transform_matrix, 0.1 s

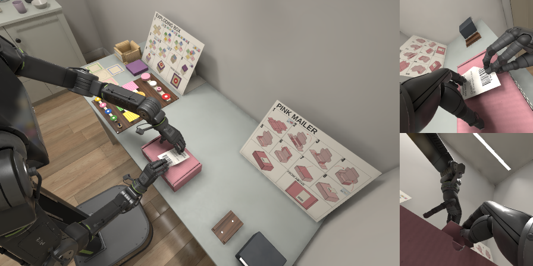R 396 -117 100, 97 17 -17, 18 -6 98, 0, tips 12 33 104, 15 40 105, 4 43 104, -10 37 101, -23 40 92. L 453 -73 97, -3 5 -100, -47 88 6, 81, tips 12 8 104, 18 -87 105, 4 -87 105, -11 -88 102, -23 -86 87. Base. Camera 270 -490 858, 36 44 -82, 83 -56 5
right matrix: -0.154 0.185 0.971 0.396 0.984 -0.061 0.168 -0.117 0.090 0.981 -0.172 0.100; gripper: 0.000; thumb: 0.012 0.033 0.104; index: 0.015 0.040 0.105; middle: 0.004 0.043 0.104; ring: -0.010 0.037 0.101; little: -0.023 0.040 0.092
left matrix: -0.885 -0.465 -0.028 0.453 -0.466 0.883 0.048 -0.073 0.002 0.055 -0.998 0.097; gripper: 0.081; thumb: 0.012 0.008 0.104; index: 0.018 -0.087 0.105; middle: 0.004 -0.087 0.105; ring: -0.011 -0.088 0.102; little: -0.023 -0.086 0.087
base: 0.000 0.000 0.000

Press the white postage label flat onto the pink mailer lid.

right matrix: -0.149 0.185 0.971 0.396 0.985 -0.061 0.163 -0.117 0.090 0.981 -0.173 0.100; thumb: 0.016 0.049 0.098; index: 0.016 0.031 0.102; middle: 0.004 0.039 0.102; ring: -0.010 0.036 0.100
left matrix: -0.884 -0.466 -0.027 0.453 -0.467 0.883 0.047 -0.074 0.002 0.054 -0.999 0.084; gripper: 0.080; little: -0.024 -0.086 0.086
